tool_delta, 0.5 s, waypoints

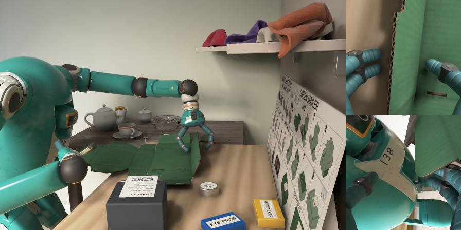R -354 325 953, -37 15 92, 52 85 7, 70, tips 0 -44 144, 12 43 145, -12 42 145. L 76 364 1083, 9 93 -36, -99 10 0, 58, tips 0 38 137, 12 -37 139, -12 -37 138. Base. Camera 1192, -1 21 98, 100 4 0

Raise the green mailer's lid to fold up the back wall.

R576434467507490493499t500500500i500500500m500500500 L495501509501499500504t500504503i500500500m500500500 B500500500
